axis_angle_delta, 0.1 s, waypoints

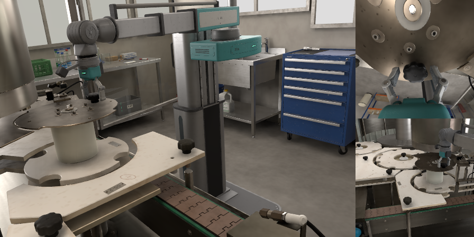R 261 -838 152, 1 1 -100, -96 -27 -1, 61. Camera 1140 -1210 371, -75 59 -32, 64 77 -8

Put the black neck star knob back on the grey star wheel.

position: 0.0 0.0 0.0; rotation: -0.98 -0.19 0.05 0.2; gripper: 3.7
